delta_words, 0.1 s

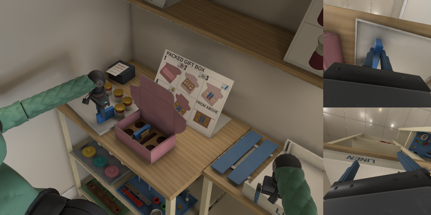R 404 1090 741, 0 100 0, -94 0 35, 110. L -297 1164 1322, 0 100 0, -66 0 75, 19. Base. Camera 1225, 0 65 76, 100 0 0

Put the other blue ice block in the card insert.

R away 1 L up 13 tipaway 0 close 19 B500500500
